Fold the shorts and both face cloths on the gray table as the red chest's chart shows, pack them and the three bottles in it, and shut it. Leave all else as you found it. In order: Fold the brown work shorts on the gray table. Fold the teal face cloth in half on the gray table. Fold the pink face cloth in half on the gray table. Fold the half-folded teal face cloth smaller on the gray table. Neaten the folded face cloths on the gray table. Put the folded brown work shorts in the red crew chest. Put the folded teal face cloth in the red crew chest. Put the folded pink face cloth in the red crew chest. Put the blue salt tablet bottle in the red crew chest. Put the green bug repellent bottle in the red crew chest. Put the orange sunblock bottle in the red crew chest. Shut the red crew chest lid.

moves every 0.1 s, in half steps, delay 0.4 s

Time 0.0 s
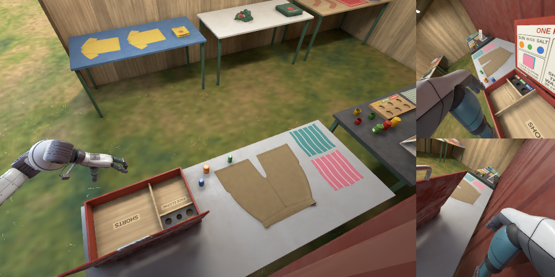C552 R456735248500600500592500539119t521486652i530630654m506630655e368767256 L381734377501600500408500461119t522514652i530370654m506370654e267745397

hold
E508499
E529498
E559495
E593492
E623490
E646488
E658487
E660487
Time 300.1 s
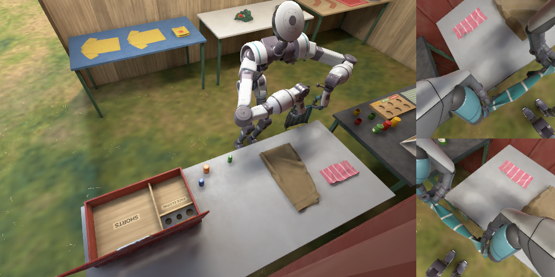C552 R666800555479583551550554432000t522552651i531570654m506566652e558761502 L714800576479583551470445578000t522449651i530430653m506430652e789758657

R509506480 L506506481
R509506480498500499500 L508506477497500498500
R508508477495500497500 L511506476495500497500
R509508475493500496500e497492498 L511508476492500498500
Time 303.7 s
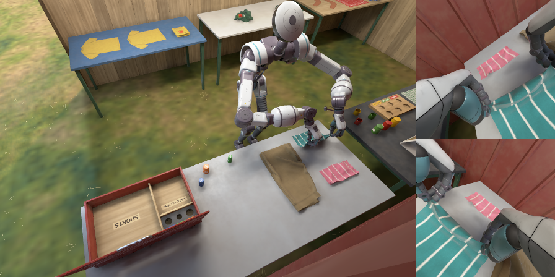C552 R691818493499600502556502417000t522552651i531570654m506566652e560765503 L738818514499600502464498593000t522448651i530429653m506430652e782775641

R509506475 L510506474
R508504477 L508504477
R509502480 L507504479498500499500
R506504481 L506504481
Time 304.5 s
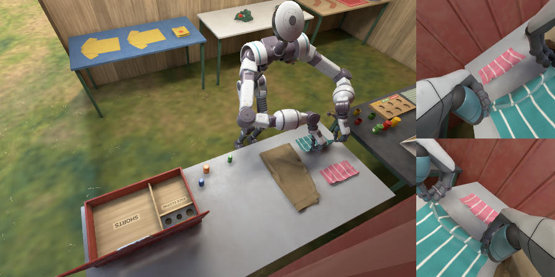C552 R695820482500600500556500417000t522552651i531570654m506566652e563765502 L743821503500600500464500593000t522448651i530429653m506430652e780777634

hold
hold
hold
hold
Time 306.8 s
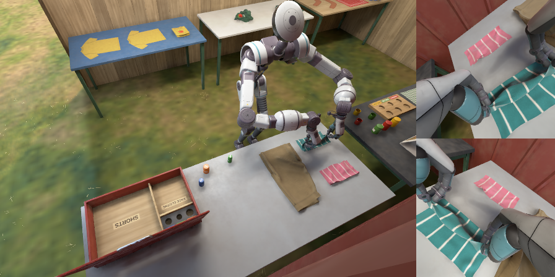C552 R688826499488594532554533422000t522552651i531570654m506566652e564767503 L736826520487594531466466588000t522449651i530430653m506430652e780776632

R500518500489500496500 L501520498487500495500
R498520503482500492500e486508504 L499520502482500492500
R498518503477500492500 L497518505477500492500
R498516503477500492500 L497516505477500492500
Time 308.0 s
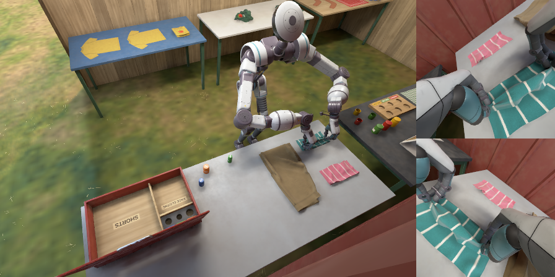C552 R688834500496599512555512418000t522552651i531570654m506566652e559772506 L735834521495599511464488592000t522449651i530429653m506430652e780779644

hold
hold
hold
R500504500492500498500 L500506500493500496500
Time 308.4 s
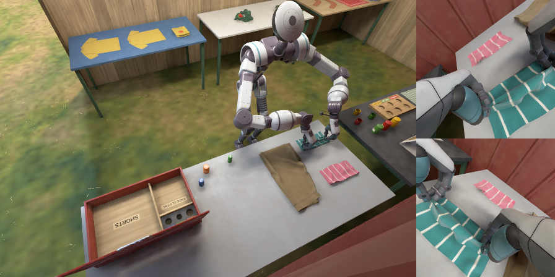C552 R688835500496599512555512418000t522552651i531570654m506566652e559772506 L735835521495599511464488592000t522449651i530429653m506430652e780779644

R499508502484500496500 L499508502485500494500
R497508505482500495500 L497510505483500493500e502500529
R500502504483500493500t501511496 L500504504485500494500
R499502502t501506498i499494498m500502501 L498502503490500497500t501495499i499505499m500499501
R498506503t500499500i499498499m500504501 L498504503t500503501i499500500m500497502
R498502503t499490502i499505500m500509502 L499500502t500513502i500493501m500492502
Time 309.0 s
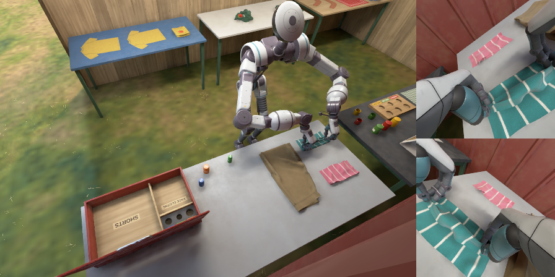C552 R688836500497600507555507417000t522552651i531570654m506566652e558773506 L735836521497600507464493593000t522449651i530429653m506430652e780780646

Rt500492502i500502501m500504502 L500502504t500510502i500497501m500497501
R497500505t500490502i500506501m500505501 L499500506t500511502i500494501m500496501
Rt500496500i500502500m500501500 Lt500503500i500498500m500499500
R498500503t500495500i500504500m500505500 L498500503t500505500i500495500m500496500
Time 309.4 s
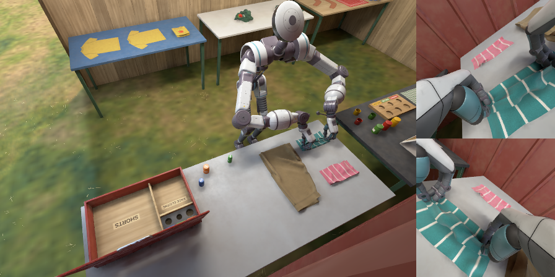C552 R688836501500600499556499417000t522552652i530570654m506568653e557775507 L735836521500600499463501593000t521449651i530429654m506429653e780780649

R498500503t500500499i500499500m500501500 L498502503t500500499i500499500m500499500
R500500504t500497500i500503500m500503500 L498500503t500503500i500497500m500497500
R500500504t500499500i500501500m500501500 L498500503i500499500
R500500504t500495500i500505500m500505500 L497500505t500505500i500495500m500495500
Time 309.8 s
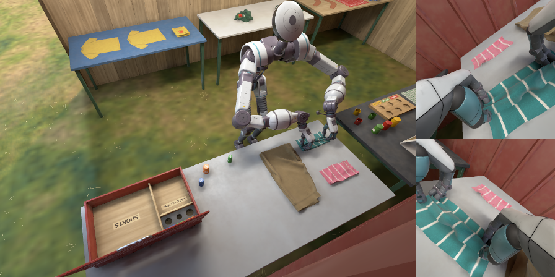C552 R687836502500600500556499417013t521541653i530575655m506574654e557775508 L735836522500600499463501593017t521461653i530423655m506423654e780780650

R497500505t500498500i500502500m500501500 Lt500502500i500499500m500498500
Rt500496500i500504500m500504500 L498500503t500504500i500496500m500496500
R498500503t500499500i500501500m500501500 L498500503t500502500i500499500m500499500
R498500503t500495500i500504500m500505500 L497500505t500505500i500495500m500495500
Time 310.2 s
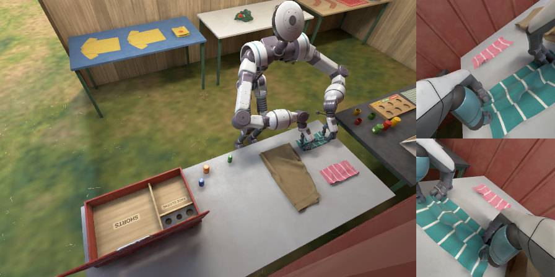C552 R687836503500600500556500417018t521539653i530577655m505577655e557775508 L735836523500600500463500593023t521464653i530420655m506420654e781779651

R499500506t500499500i500501500m500501500e499494497 Lt500502500i500499500m500499500
Rt500496500i500504500m500504500 L500500504t500504500i500496500m500496500
R498500503t500494500i500507500m500506500 L500500504t500506500i500494500m500494500
R499500502t500490500i500510500m500509500 Lt500510500i500490500m500491500
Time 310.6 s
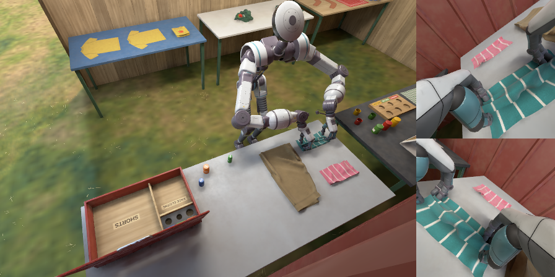C552 R687836503500600500556500417024t521536653i530580655m505581655e556775508 L734836524500600500463500593030t521467653i530417655m506417654e781779651

Rt500489500i500511500m500511500 Lt501509500i500491500m500491500
Rt500491500i500508500
hold
hold
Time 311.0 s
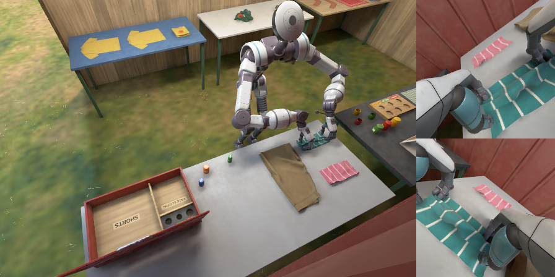C552 R686836504500600500556500417036t521530653i530586655m505586655e556775508 L734836525500600500463500593042t521473653i530411655m506411654e781779652

hold
hold
R500490500 L501486498
R500480500 L502472497
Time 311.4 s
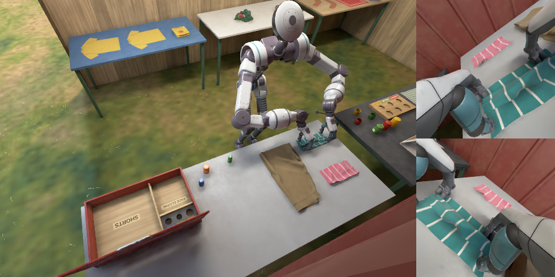C552 R686836504500600500556500417056t521520653i530596655m505596655e556775508 L734836525500600500463500593056t522480653i530404655m506403654e781779652

R498470499500498500500 L504460493500502500500
R497468498500496500500 L508458491500504500500
R496462495500488500500 L513452485500510500500
R495458493500480500500e479464488 L518452480500516500500
R492454489500476500500e473458487 L524452474500520500500
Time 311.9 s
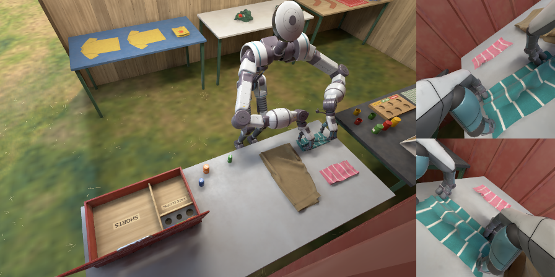C552 R686833504500600500556500417056t521520653i530596655m505596655e556773507 L734833524500600499464500593056t522480653i530404655m506403654e781778651

R490456490500474500500e469458490 L527454469500522500500e514466487
R488456489500470500500 L530454464500524500500
R487456483501470498500 L531458462500524500500
R485458482503470499500 L533462461499524502500
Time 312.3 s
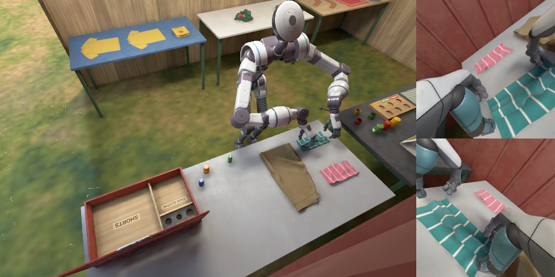C552 R686827503500600499562499422056t521520653i530596655m505596655e554769506 L736824522500600500470501595056t522480653i530404655m506403654e783774650

R483458481503470499500 L534464460499526502500
R483460481502468501500 L534466460500526500500
R484466479502468501500 L533472461500526500500
R484470479502470501500e473462499 L530474464500524500500
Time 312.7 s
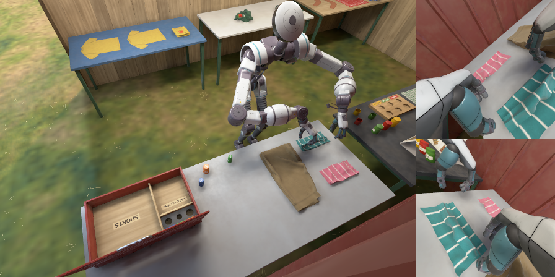C552 R683818501500600499576499436056t521520653i530596655m505596655e547761504 L742815515501600500486500599056t522480653i530404655m506403654e785768647

R485472482501474498500e477466501 L529476466500522500500
R486476485501476498500 L525482473500520500500
R487482486502478501500 L520486477500518500500
R493490492502486501500 L512492486
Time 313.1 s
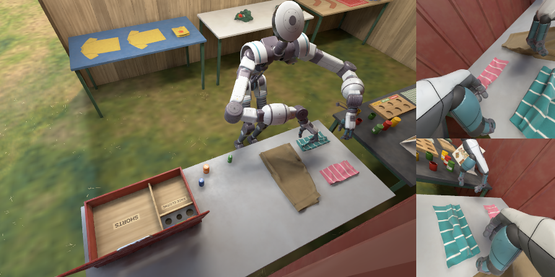C552 R680809497500600499589500454056t521520653i530596655m505596655e541753504 L749808507500600500504500600056t522480653i530404655m506403654e786765642

R497494496
hold
hold
R505504503500508500500t501502500i500499500 L494502506500496500500t500498500i500502500m500502500
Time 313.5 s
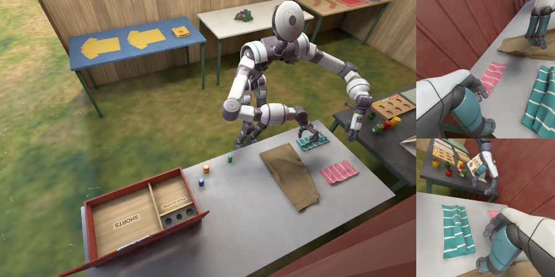C552 R677804494500600500596500472056t521520653i530596655m505596655e536747504 L754804500500600500520500598056t522480653i530404655m506403654e786763636

R510508503500516500500t501503500i500498500m500498500 L488506509499490502500t500496500m500501500
R515514506500522500500t501504500m500499500 L481510513500486500500t500489499i500507499m500503499
R518514508500526500500t500508499i500495499m500497499 L478512515500484500500t499498500i500503500m500503500
R519520511500526500500t500502500i500497500m500497500 L470516520500484500500i500501500m500501500
